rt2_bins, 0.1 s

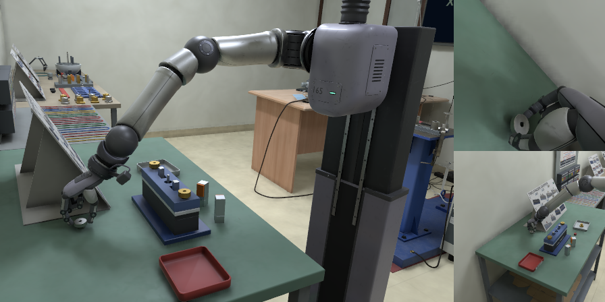R 667 -216 20, 0 0 -100, 94 -34 0, 17, tips 12 19 105, 12 59 105, 6 37 54, -8 36 47. Base. Camera 886 547 436, -61 -73 -31, -78 63 5

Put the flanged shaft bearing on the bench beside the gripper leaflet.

0 128 128 128 128 128 128 179 128 126 128 128 130 128 128 128 130 128 128 129 128 128 128
